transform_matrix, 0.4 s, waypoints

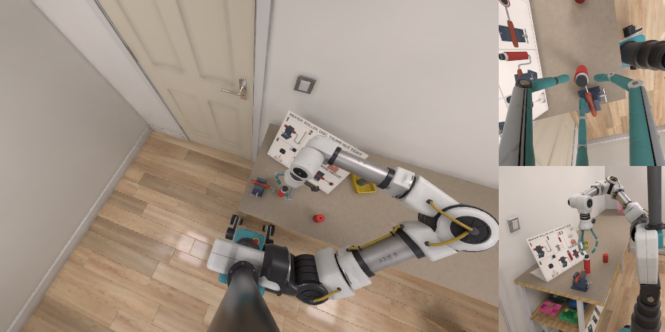R 377 -108 184, 0 0 -100, -62 78 0, 58, tips 0 -36 199, 31 17 199, -30 19 200. Base. Camera 148 7 944, 35 10 -93, 26 -97 0
matrix: -0.783 -0.622 0.004 0.377 -0.622 0.783 0.000 -0.108 -0.003 -0.003 -1.000 0.184; gripper: 0.058; thumb: 0.000 -0.036 0.199; index: 0.031 0.017 0.199; middle: -0.030 0.019 0.200
base: 0.000 0.000 0.000

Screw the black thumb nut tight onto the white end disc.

matrix: -0.782 -0.623 0.002 0.377 -0.623 0.782 -0.002 -0.108 -0.001 -0.003 -1.000 0.238; gripper: 0.059; thumb: 0.000 -0.036 0.200; index: 0.031 0.018 0.199; middle: -0.032 0.018 0.200
